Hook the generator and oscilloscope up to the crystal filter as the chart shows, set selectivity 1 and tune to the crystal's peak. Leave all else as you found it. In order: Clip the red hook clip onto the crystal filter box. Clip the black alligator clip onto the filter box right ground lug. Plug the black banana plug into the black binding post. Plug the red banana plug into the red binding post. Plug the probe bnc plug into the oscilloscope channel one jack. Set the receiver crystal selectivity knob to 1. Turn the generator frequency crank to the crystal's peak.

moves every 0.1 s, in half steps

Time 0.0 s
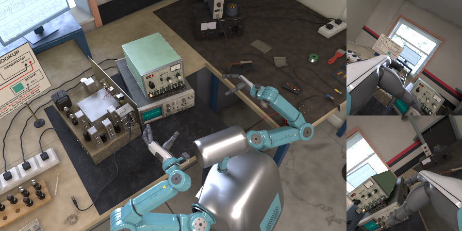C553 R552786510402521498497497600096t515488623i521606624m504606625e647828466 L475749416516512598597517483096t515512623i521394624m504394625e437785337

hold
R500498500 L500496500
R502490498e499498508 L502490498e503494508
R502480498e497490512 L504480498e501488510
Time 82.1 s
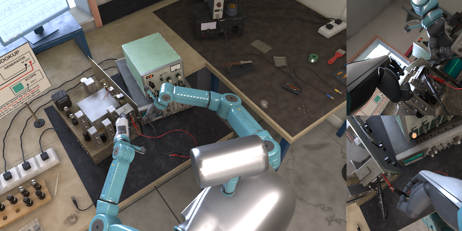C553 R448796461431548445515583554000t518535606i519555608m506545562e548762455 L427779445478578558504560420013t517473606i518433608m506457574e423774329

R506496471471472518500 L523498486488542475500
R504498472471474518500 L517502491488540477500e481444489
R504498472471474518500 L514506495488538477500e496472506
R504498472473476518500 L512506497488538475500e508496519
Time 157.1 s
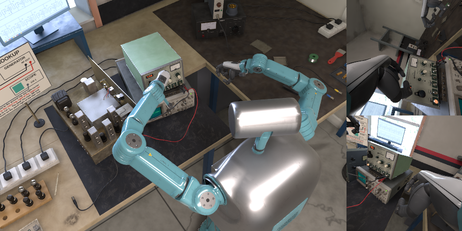C553 R545778513456589488443483580014t517526606i517568607m507543574e645766478 L469757487476581553459541419009t517470607i518435608m506457572e451713377

R498500498 L432526401505462463500t500508500m500499504
L430526399507460461500t500504500m500499502
L432528399505460461500t500501500
L432528399505462463500e473552390
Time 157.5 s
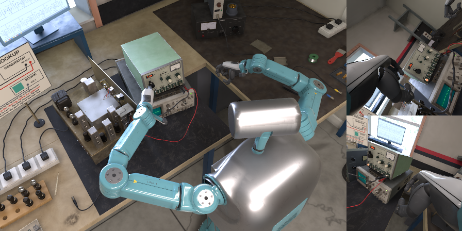C553 R545778513456589488443483580014t517526606i517568607m507543574e645766478 L455762465484584551497551414017t517475606i517430608m506457574e438729354

L430530399505462463500i500501500e488542395
R500500500 L430532401505460463500
L430536403505460463500
L428540405505460465500
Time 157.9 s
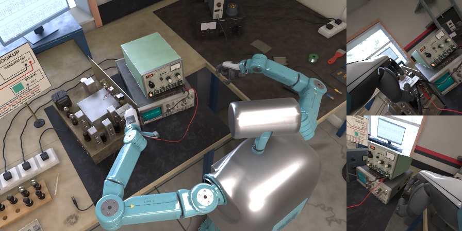C553 R545778513456589488443483580014t517526606i517568607m507543574e645766478 L440769444492585552536551422017t517475606i517431608m506457574e437738331

L426544406505460467500
L427548409508458469500
L427552413508456471500
L427556415508456473500
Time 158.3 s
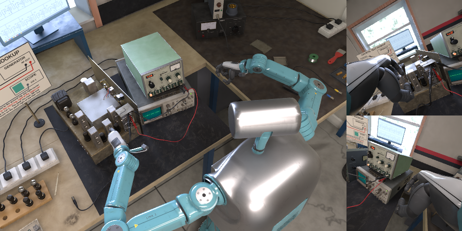C553 R545778513456589488443483580014t517526606i517568607m507543574e645766478 L426778427494584554565545438017t517475606i517431608m506457574e442746313

L427560419508454475500
L426566424508454477500
L426570428508454479500
L426572432509454481500
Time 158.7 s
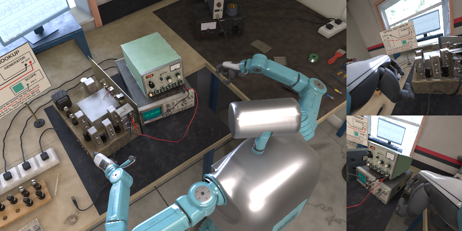C553 R545778513457589488443483580014t517526606i517568607m507543574e645766478 L408794409489581558590533471017t517475606i517431608m506457574e447748304

L427572434509452481500
L427574434509452483500
L427574436507452483500
L427574436507452483500
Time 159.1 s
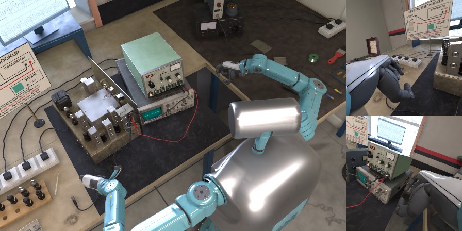C553 R545778513457589488443483580014t517526606i517568607m507543574e645766478 L392809395479580557598521506017t517475606i517431608m506457574e447749305

L427574436509452483500
L427574436509452483500
L427574436509452483500e477510540
L427572436507452483500
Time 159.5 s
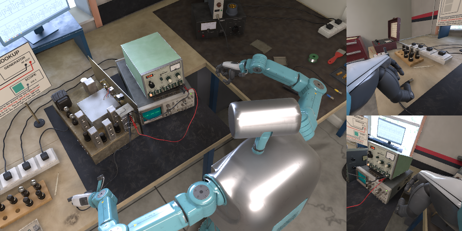C553 R545778513457589488443483580014t517526606i517568607m507543574e645766478 L376826381470579553591507540017t517475606i517431608m506457574e443751311

L438556447507460485500
L457546459505470490500
L476526478502482494500
L491510493
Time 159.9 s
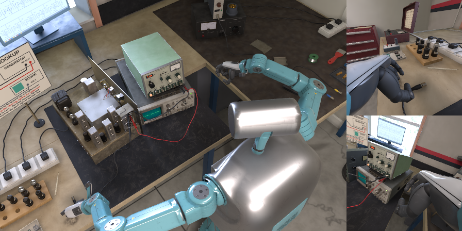C553 R544778513457589488443483580014t517526606i517568607m507543574e645766478 L367834373466580550582500557017t517475606i517431608m506457574e440754318

hold
hold
L495512514
L488530527e493524533
L483546537500502500500
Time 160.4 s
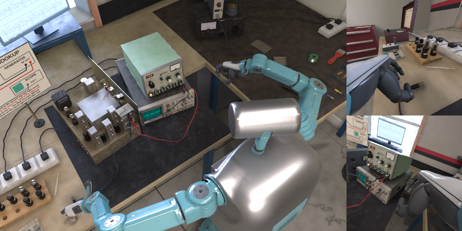C553 R545778513457589488443483580014t517526606i517568607m507543574e645766478 L366837376466580550582500557017t517475606i517431608m506457574e439756322

L483556539
L488548529e497542544
L495536512e504536520
L498524500e505524508
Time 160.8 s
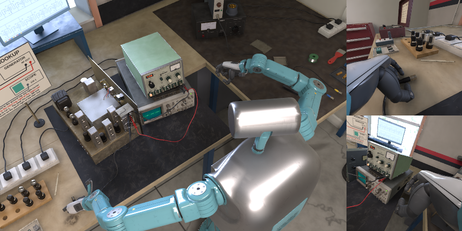C553 R544778513457589488443483580014t517526606i517568607m507543574e645766478 L364847382467580550583500556017t517475606i517431608m506457574e439764331

L500514500e502514504
hold
L502508502
Lm500500502
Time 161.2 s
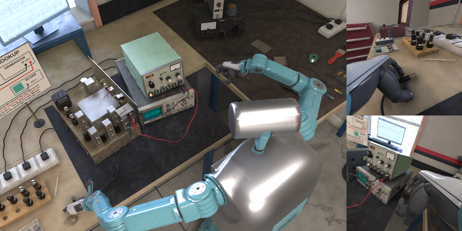C553 R545778513457589488443483580014t517526606i517568607m507543574e645766478 L363848382466580549583500556017t517475606i517431608m506456573e439766331

hold
Lt500497500i500503500
Lt500495500i500505500
hold
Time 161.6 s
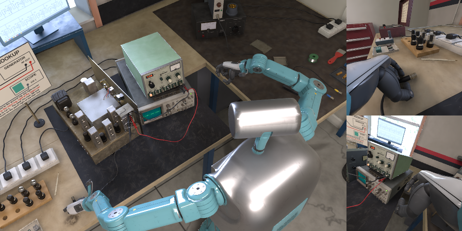C553 R545778513456589488443483580014t517526606i517568607m507543574e645766478 L363848382466580549583500556012t517472606i517435608m507456573e439766331

Lt500497500i500505500
Lt500498500i500505500
Lt500498500i500505500
Lt500498500i500505500
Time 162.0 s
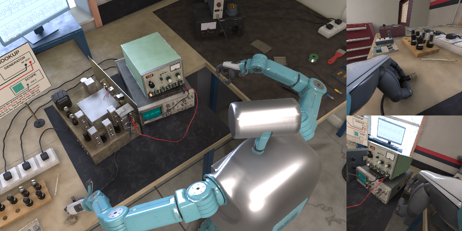C553 R545778513457589488443483580014t517526606i517568607m507543574e645766478 L363848382466580549583500556006t517469606i518440608m507456573e439766331

Lt500497500i500505500
Lt500497500i501505500
Lt500501499i500501499
Lt501499499i501502498m499500500
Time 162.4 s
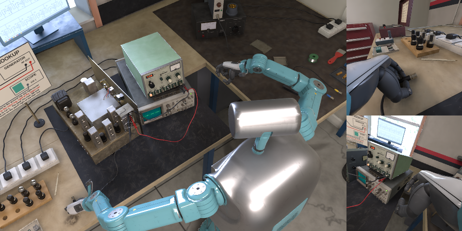C553 R545778513457589488443483580014t517526606i517568607m507543574e645766478 L363848382466580549583500556004t517468606i518443608m507457573e439766331

Lt501496498i501504497m500500497
hold
Lt500495498i501505498m500500497
Lm500500497
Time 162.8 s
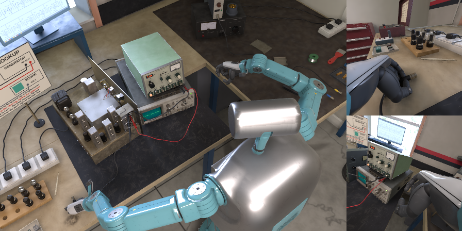C553 R545778513457589488443483580014t517526606i517568607m507543574e645766478 L364848382466580550583500556002t518466606i519443608m506456569e439766331

Lm500500497
Lm500500497
Li500505498m500500497
hold
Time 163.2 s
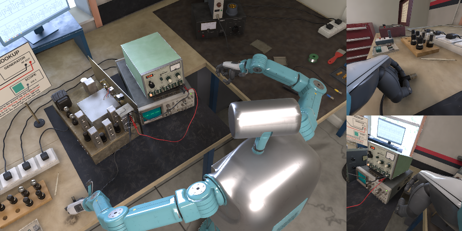C553 R545778513457589488443483580014t517526606i517568607m507543574e645766478 L364848382466580550583500556002t518466606i519443608m506456565e439766331

Lm500499498
hold
R498504498 L502498498t500493496i501508496
R498508498498504500500 L506486494t501488494i503513493
R496516494496508500500 L509466489t501487493i503514492
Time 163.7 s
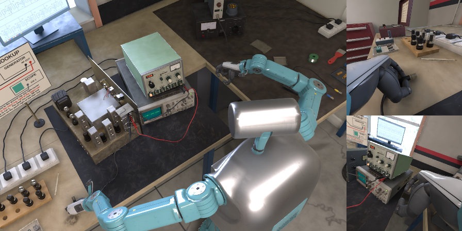C553 R544779513456589488444483581014t517526606i517568607m507543574e645766478 L364847382466580550583500556002t518466606i519444608m506455563e439765330

R493522491494510500500 L517446485t501491496i502510495m500500499
R493528491492512501500 L539442491502502498500t500495498i501506497
R493528491492514501500 L571450508504502496500t500494497i501507496
R493528491492514501500 L596464526505502492500t501493496i502508495
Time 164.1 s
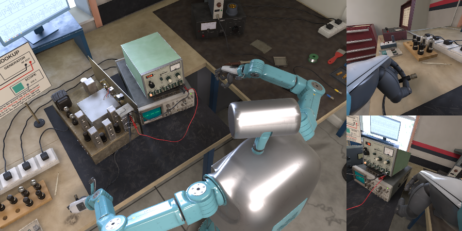C553 R543784511455588487451487586014t517526606i517568607m507543574e644769478 L373836380467580551583498556002t517466606i518444608m506455563e440758319

R491528491492512501500 L609474538505502490500t501491495i502510494
R491528493492512501500 L613480539505504490500t501490495i502511494
R491528493492512501500 L616482541505504490500t501489494i502512493
R493528491492512501500 L618484541505504490500t502487493i503513492
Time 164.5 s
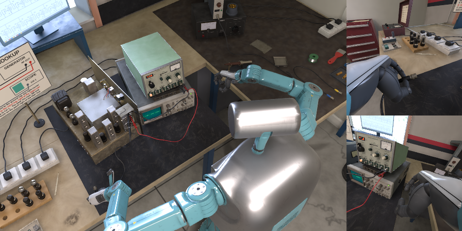C553 R541790509453587486459492591014t517526606i517568607m507543574e642772478 L397831388474580554584491554001t517466606i519444608m506455563e442756314

R493528491492514501500 L618484541505502490500e495498510
R491530491492514501500 L616484543505502490500e490500523
R491528491492512501500 L614484547505504490500
R491528491492512501500 L612488551507504487500
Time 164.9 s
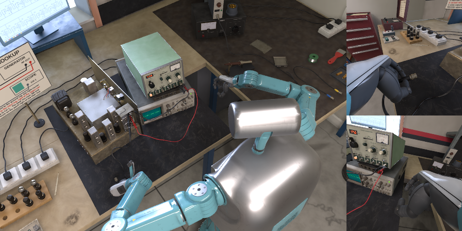C553 R539796507451586485468498595014t517526606i517568607m507543574e640776477 L421827397480579558584483552001t517466606i519444608m506455563e440756319

R493528491492512501500 L609490560509504485500e493546545
R493528491492512501500 L604494566509506483500e500566550
R491528491492514501500 L600500570509506481500e506576556
R491528491492514501500 L596498575511506481500t502489494i502511493e513578563
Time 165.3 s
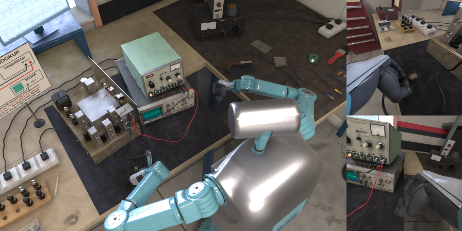C553 R538802505449585485477504597014t517526606i517568607m507543574e638780476 L444825411492577563583470547001t517466606i519444608m506455563e440768330

R491528491492512501500 L596500575511506481500t502491495i502510494e519578569
R493528491492512501500 L596500575511506481500t501495497i499507496e526576574
R493528491492512501500 L596498577511506481500i497506497e534574576
R493528491492512501500 L594500577511506481500t502493496i501507496e542568577
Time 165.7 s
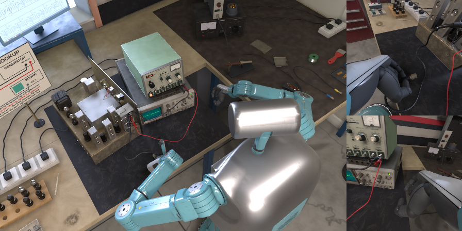C553 R536808502447584485486509599014t517526606i517568607m507543574e635784475 L465825427505572569579455541002t518466606i519444608m506455563e446785345

R493528491492514501500 L589502579511506483500t502492495i502509495e548560578
R491528491492514501500 L577504586511506485500t501493496i502507496e560562575
R491528491492512501500 L558508596509504487500t500495497i501506497e574562570
R493528491492512501500 L538512601505502490500t501494497i501507496e579556566
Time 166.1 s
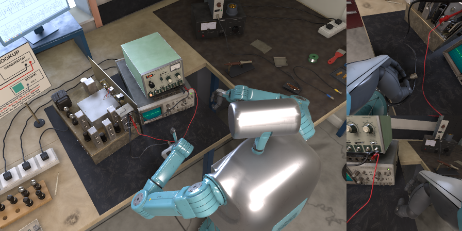C553 R534814501445582485496515599014t517526606i517568607m507543574e632788473 L482826446516566573575444535002t518466606i519444608m506455563e458798362

R493528491492512501500 L522516605505502492500t501492496i501509495e577542566
R491528491494512500500 L512520603t501491495i501510494e561520565
R491528491494514500500 L506518602504502498500t501489494i502511493e544496569
R491528491492514501500 L503516594504502498500t502488493i503512492e531484566
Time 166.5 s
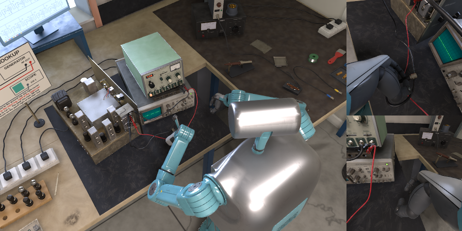C553 R532820499444581486505521598014t517526606i517568607m507543574e629792471 L486829468520564574573440533001t518466606i519444608m506455562e472803376

R493528491492512501500 L501516584t502487493i503513492e527482558
R493528491492512501500 L498516574502500500500e526480552
R491528491492512503500 L495514569t501487493e524476548
R491528491492512501500 L495516563
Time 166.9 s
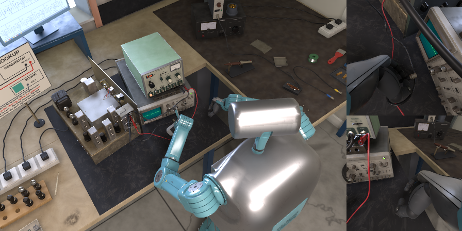C553 R530826497441580486514527595014t517526606i517568607m507543574e626796469 L487833485521563575572438532001t518466606i519444608m506455562e478799389

R493528489492514501500 L495518559
R493528491492514501500 L492522545
R491528491492512501500 L492528527
R493524491494510500500 L493528513
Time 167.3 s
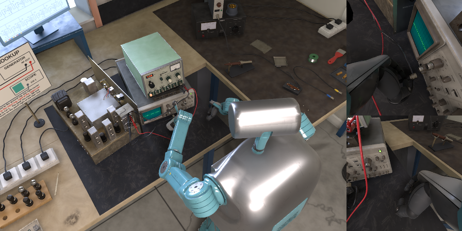C553 R529832495440579487523532592014t517526606i517568607m507543574e623800466 L486838494521563575572438532001t518466606i519444608m506455562e483795396

R495518492494508500500 L494522506t501489494i502511493e498494504
R498512496496506500500 L496514504t501493497i502508496
L496506502t500495497i499506496
Lt501495497
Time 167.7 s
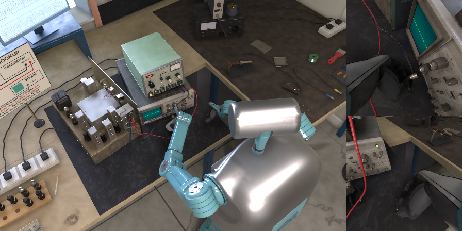C553 R528835494439578487527535590014t517526606i517568607m507543574e622802465 L485841496520563575572438532002t518466606i520444608m506455563e484794397

Li499506497
hold
hold
hold
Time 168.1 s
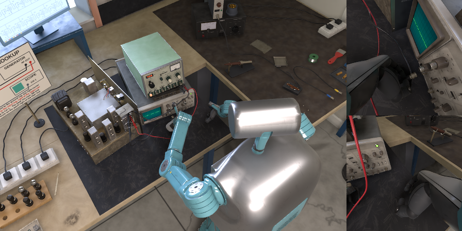C553 R528835494439578487527535590014t517526606i517568607m507543574e622802465 L485841496520563575572438532002t518466606i519444608m506455562e484794397

L498502502494506498500
L496502504488512495500e491476517
L493502511483516493500e490460529
L491502513481518491500t501494497e497452534
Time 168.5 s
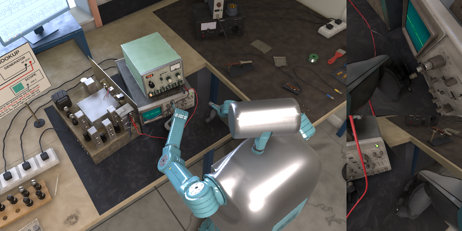C553 R528835494439578487527535590014t517526606i517568607m507543574e622802465 L484842497529569567573439531002t518466606i519444608m506455562e482790400

L493500513487512493500t501493496i502508495e502462528
L493500509t501491495i502509494e501478518
L496500504498500500500t501492496i502508495
Lt500495498i501506497
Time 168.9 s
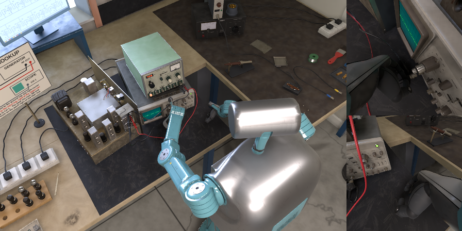C553 R528835494439578487527535590014t517526606i517568607m507543574e622802465 L484842498533571563573439531002t518466606i519444608m506455563e483784404

hold
hold
L500500502498496496500t501494497i501507496
L500500504498492494500t501493496i501508495
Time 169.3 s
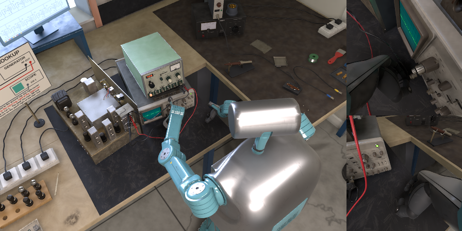C553 R528835493439578487527535590014t517526606i517568607m507543574e622802465 L483842498533571563571438533002t518466606i519444608m506455562e483784404

L499500508498494494500t501491496i501509495e507482513
L499500510498496496500e507478513
L497498508e507480511
L496498506e505488508
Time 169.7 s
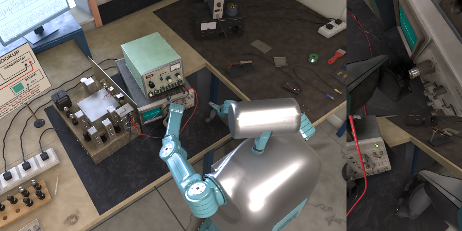C553 R528834494439578487527535590014t517526606i517568607m507543574e622802465 L483842500532571563569437536001t518466606i519444608m506455562e485780407

Li502510495e502494504
Lt501489494i502512493
Lt502487493i503514492
Lt502485491i502516490
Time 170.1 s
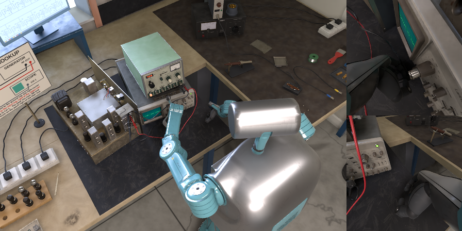C553 R528835494439578487527535590014t517526606i517568607m507543574e622802465 L483842500532571563569437536001t517466606i520444608m506455562e485780408

Lt502483490i500517488
L500500502500500500500t503481489i504519487
L500500504
L500500506
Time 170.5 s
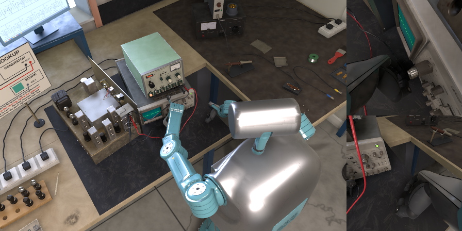C553 R528834493439578487527535590014t517526606i517568607m507543574e622802465 L483842501532571563569437536001t517466606i519444608m506455562e486779408

L499500508e509484509
L497498508e507482511
hold
L496498506
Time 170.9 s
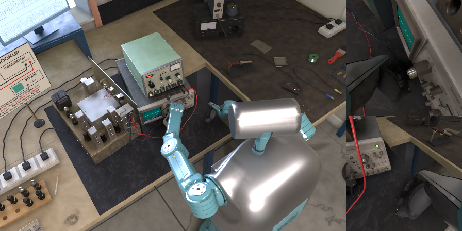C553 R528834493439578488527535590014t517526606i517568607m507543574e622802465 L483842501532571563569437536001t517465606i518444608m506455562e486777409

hold
hold
L497498508
L493498511
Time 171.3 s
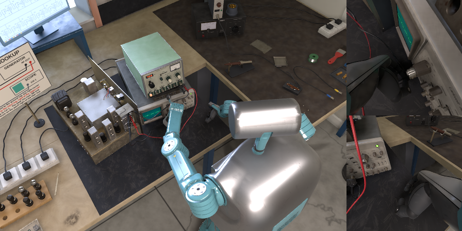C553 R528834493439578488527535590014t517526606i517568607m507543574e622802465 L483842501532571563569437536001t516465606i518444609m506455562e487777409

L493496513
L493494513
L493494513
hold
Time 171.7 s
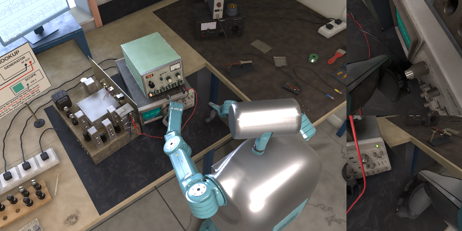C553 R528834493439578488527535590014t517526606i517568607m507543574e622802465 L483843502532571563568437536000t515465606i518444609m506455562e489776411

hold
hold
L492492507e492490503
L492492505e486490499
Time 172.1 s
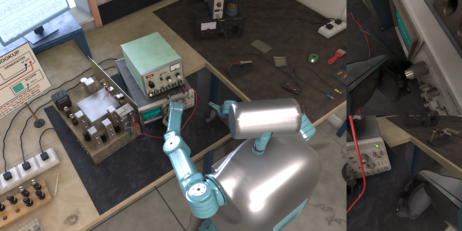C553 R528834493439578487527535590014t517526606i517568607m507543574e622802465 L482842502532571563569437536000t515465606i518444609m506455562e489776411

L494492502e484492497
L498494498e481496493
L500494496e483500493
L500496496e490500495
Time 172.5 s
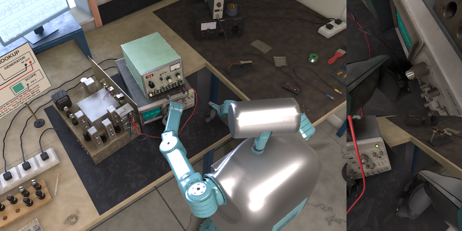C553 R528835494439578487527535590014t517526606i517568607m507543574e622802465 L482842502532571563569437536001t516465606i518444609m506455562e485775410

Le496498496
hold
L502498498t504480488
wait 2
L500498500
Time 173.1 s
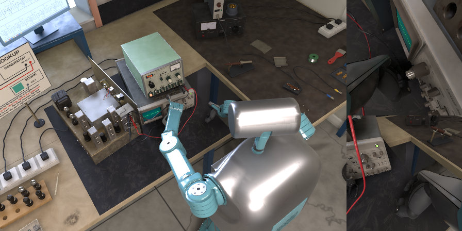C553 R528835494439578487527535590014t517526606i517568607m507543574e622802465 L482842502532571563569437536001t516465607i518444609m506455562e485775410

L498498502
L496496506
L493496511
L493496513
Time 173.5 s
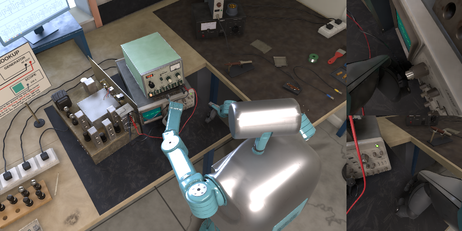C553 R528834493439578488527535590014t517526606i517568607m507543574e622802465 L482842502532571563569437536000t515465606i518444609m506455562e487774411

L493496513
L493494511
hold
hold
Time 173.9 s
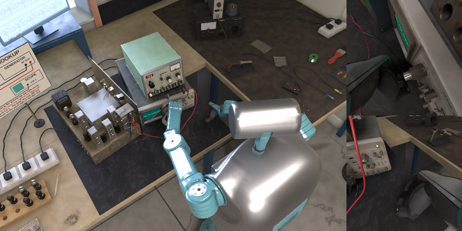C553 R528834493439578488527535590014t517526606i517568607m507543574e622802465 L482842502532571563569437536000t515465606i518444609m506455562e489774412

hold
L496496506
L498496504
L500498500
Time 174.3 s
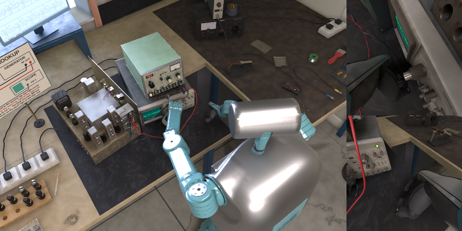C553 R528834493439578487527535590014t517526606i517568607m507543574e622802465 L482842503532571563569437536000t515465606i518444609m506455562e488774411

L502498498
L502498496
R500500500 L504500494
hold
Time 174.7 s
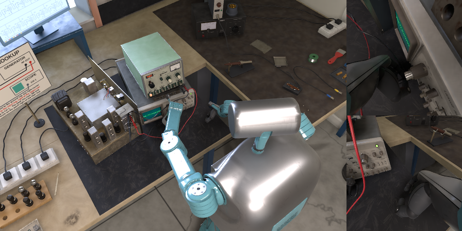C553 R528835494439578487527535590014t517526606i517568607m507543574e622802465 L482842502532570563569437536000t516465607i518444609m506455562e486775410

hold
hold
L502500498
L500500500500500500500t503487492i503513491m500501503
Lt502498498i501499496m500502507
